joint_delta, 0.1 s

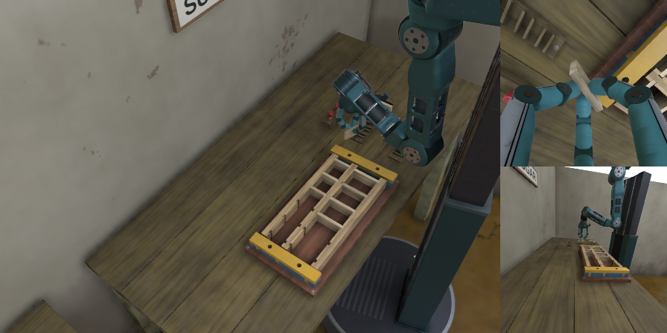R joints 23 -15 129 -39 -100 -117, 248 -144 119, -3 1 -100, 13 99 1, 10, tips 0 -12 150, 13 8 152, -10 6 150. Torso joints 842. Base. Camera 42 968 1260, 30 -57 -77, -92 -39 -7

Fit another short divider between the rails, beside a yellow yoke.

R397478515501497509490t500504498i490494495m507496496 B500500500
